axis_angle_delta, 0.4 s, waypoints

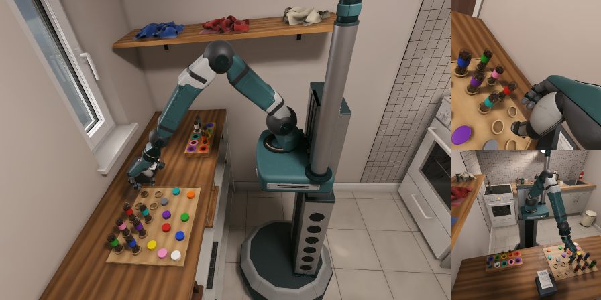R 604 177 160, 0 -1 -100, 96 29 0, 38, tips 15 20 124, 21 73 125, 4 74 126. Base. Camera 118 817 870, 16 -76 -62, -99 -13 -10

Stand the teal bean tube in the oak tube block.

position: 0.6 6.1 -2.1; rotation: 0.10 -0.01 1.00 5.0; gripper: 3.8; thumb: 0.0 0.0 0.0; index: 0.0 0.0 0.0; middle: 0.0 0.0 0.0
base: 0.0 0.0 0.0
